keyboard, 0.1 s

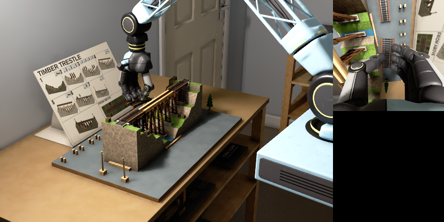R -110 695 1654, -1 100 0, -76 0 65, 13, tips 0 -21 176, 30 16 178, 0 16 178, -30 16 178. Base. Camera 834, 0 42 91, 100 1 0

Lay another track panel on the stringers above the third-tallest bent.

> d12 r18 s10 q1 x13
